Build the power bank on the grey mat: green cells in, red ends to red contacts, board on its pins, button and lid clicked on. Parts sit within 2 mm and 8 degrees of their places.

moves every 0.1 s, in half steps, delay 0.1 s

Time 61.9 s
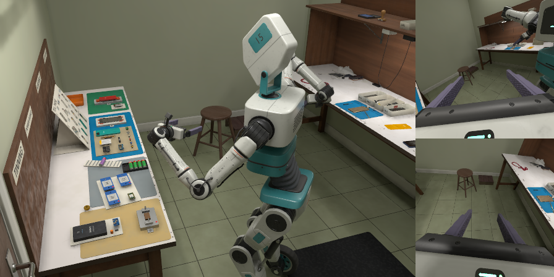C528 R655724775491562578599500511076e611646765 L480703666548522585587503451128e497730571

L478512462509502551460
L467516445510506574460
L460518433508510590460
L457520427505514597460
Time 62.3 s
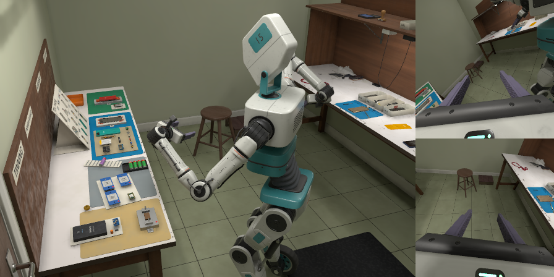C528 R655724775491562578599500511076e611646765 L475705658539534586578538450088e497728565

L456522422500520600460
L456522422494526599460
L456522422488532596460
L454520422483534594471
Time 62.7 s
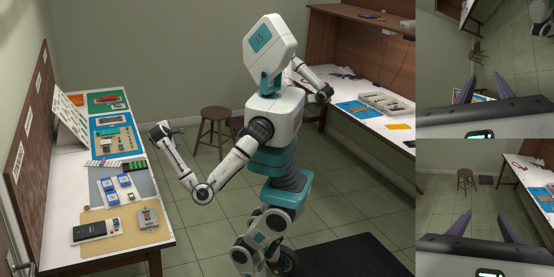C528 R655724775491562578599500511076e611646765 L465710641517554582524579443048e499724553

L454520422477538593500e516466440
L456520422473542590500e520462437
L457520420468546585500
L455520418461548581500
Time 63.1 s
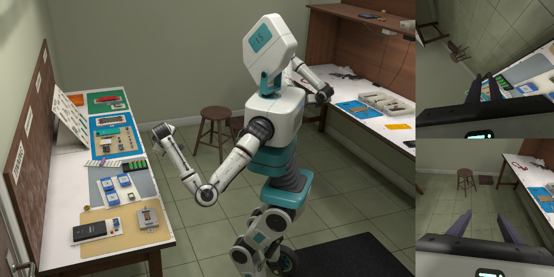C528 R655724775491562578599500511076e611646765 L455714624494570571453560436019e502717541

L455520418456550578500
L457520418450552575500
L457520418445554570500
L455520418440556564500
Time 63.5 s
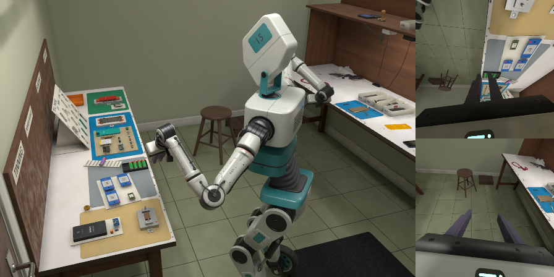C528 R655724775491562578599500511076e611646765 L445718605471580553412499453019e508712531

L456520416436556557500
L458520415431556552500
L457520416428556547500e530490478
L457520416423554542500e528498484
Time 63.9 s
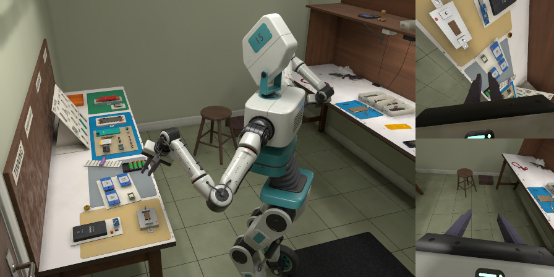C528 R655724775491562578599500511076e611646765 L435723587452582530415448507019e515708524

L458522415418552535500
L460524415416552528500
L459528417415550522500
L463532420414544517500
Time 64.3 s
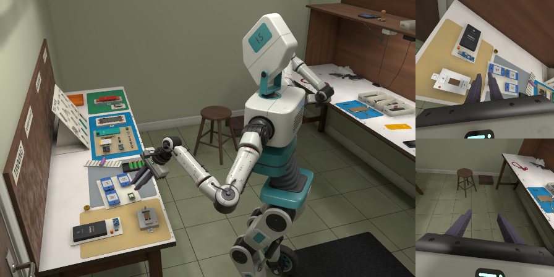C528 R655724775491562578599500511076e611646765 L426728568436577504446452569019e521705520

L470538432426536512500
L479542450445526506500
L488536473469514501500
L496526491
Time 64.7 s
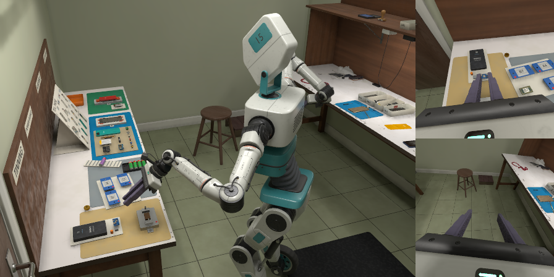C528 R655724775491562578599500511076e611646765 L419736553427567483473495596019e525701516

L500514498498500500500
L500506500
hold
hold
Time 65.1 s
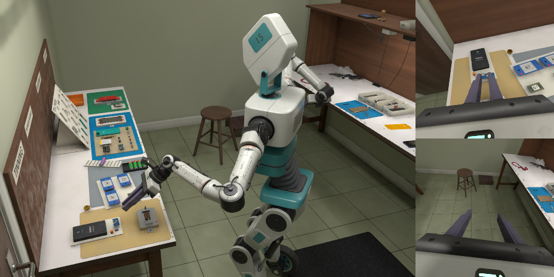C528 R655724775491562578599500511076e611646765 L418740552427566481475500597019e525700516

hold
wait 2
L500500500498498500500
L500502500492496498500
L500512500487494495500
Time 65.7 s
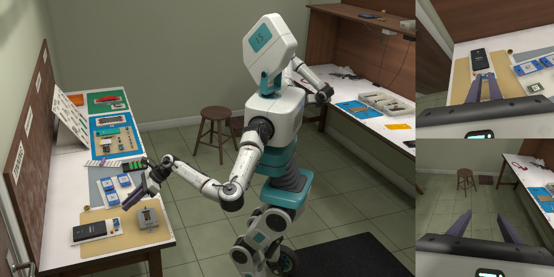C528 R655724775491562578599500511076e611646765 L418740552428566480474502597019e524700516

L503522497481492492500e455464510
L502530492479490491500e459498519
L502532492481490492500e470532526
L502532498489494493500
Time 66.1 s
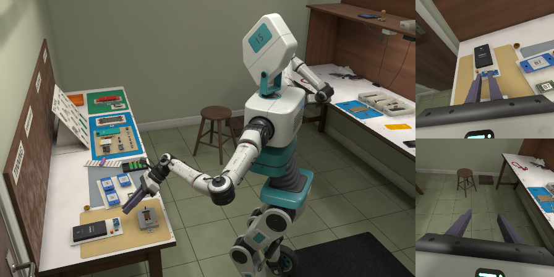C528 R655724775491562578599500511076e611646765 L419745551433566466468517593019e516695519

L502526502
L502514502498500498500
hold
hold
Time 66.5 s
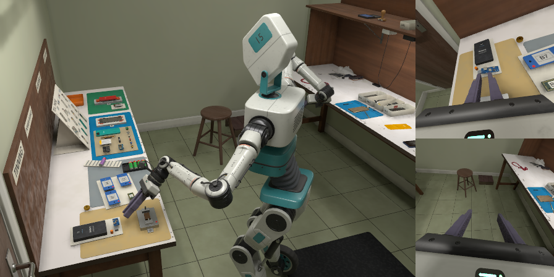C528 R655724775491562578599500511076e611646765 L419749551436566462467521592019e514701522

hold
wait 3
L493502496
L483502492
L470504487500500502500
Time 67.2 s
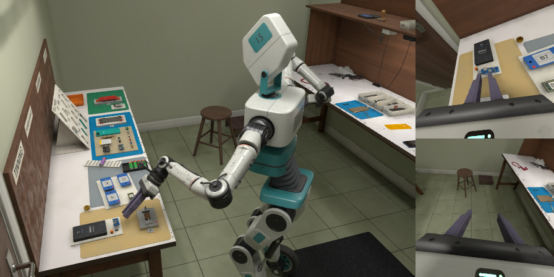C528 R655724775491562578599500511076e611646765 L418749551436566462468521592019e514701522

L458504484
L458506484500498502500
L464510488
L474514490
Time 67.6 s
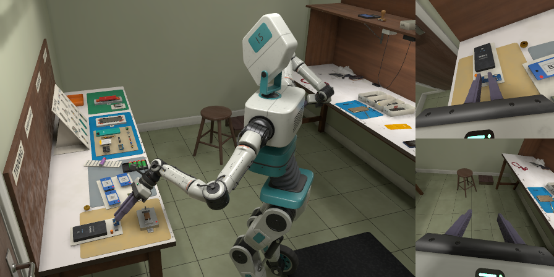C528 R655724775491562578599500511076e611646765 L409751547435566461466521592019e511705525

L485516493
L494514499
L498510500
L500504500498500500500
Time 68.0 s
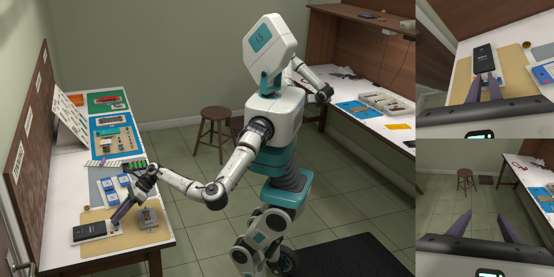C528 R655724775491562578599500511076e611646765 L407754546435566461466521592019e510707527

hold
L500500500
hold
L500500498500500500493
hold
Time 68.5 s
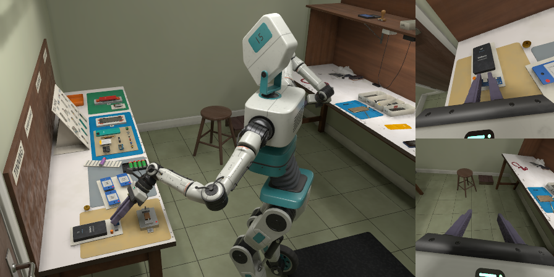C528 R655724775491562578599500511076e611646765 L406754546435565461466522592019e510708527

L500500500
L500500500500500500495
hold
L500500500500500500496
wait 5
L500490502
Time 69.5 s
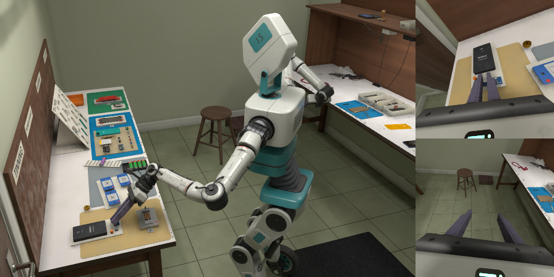C528 R655724775491562578599500511076e611646765 L406754546435565461466522592012e510708527

L500476510
L497464532502500500500
L493462560503500503500
L490468582505502503500
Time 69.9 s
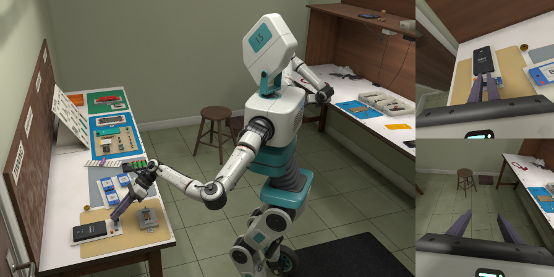C528 R655724775491562578599500511076e611646765 L406748551435565462466521592012e507709530

L488476596505502503500
L489482602505502503500
L489486604505502503500
L487490602506502501500
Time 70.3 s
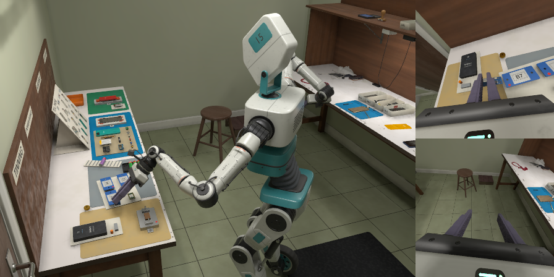C528 R655724775491562578599500511076e611646765 L404744570433566465467517593012e500714541

L487494602506502501500e465526580
L489496604505502503500
L489496604505502503500
L489498604505502503500
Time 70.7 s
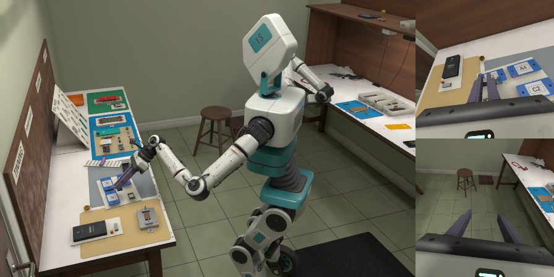C528 R655724775491562578599500511076e611646765 L401742593432566468468512594012e493720558

L489500604507502504500
L489502604507502504500
L489504604505502503500
L489506604505502503500
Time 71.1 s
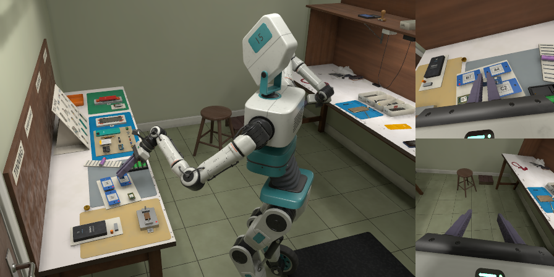C528 R655724775491562578599500511076e611646765 L399742616430566472469507595012e488720576

L489508604508502502500
L490512600508502502500
L490516596505504503500
L492522580503504503500
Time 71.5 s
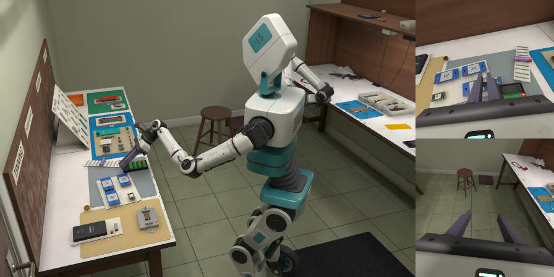C528 R655724775491562578599500511076e611646765 L397744638429566475469503595012e486717595

L493528560504502501500
L497528532
L499522512
L500514502
